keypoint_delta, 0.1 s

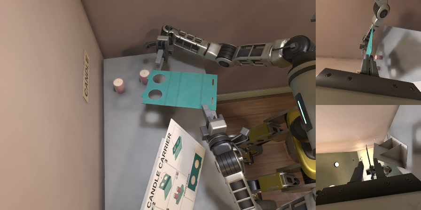R -36 789 601, -20 -14 -97, 1 99 -15, 30. L 127 739 372, -20 21 96, 1 98 -21, 1. Base. Camera 994, -4 88 47, 100 5 0

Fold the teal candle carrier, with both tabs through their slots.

R493502472504489503504488499 L500500500500495501500504499 B500500500
